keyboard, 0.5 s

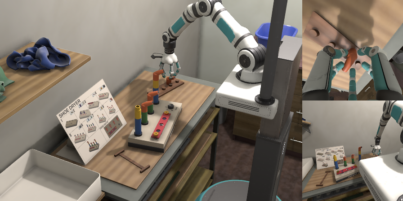R 109 1283 2357, 0 100 0, 84 0 55, 52, tips 0 -34 147, 33 -11 147, 20 28 147, -20 27 147, -32 -10 147. Base. Camera 1370, 0 53 85, 100 0 0

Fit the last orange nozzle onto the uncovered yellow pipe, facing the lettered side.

> f29 x19 thumb 0 9 0 index -7 3 0 middle -5 -7 0 ring 6 -8 0 little 1 0 0
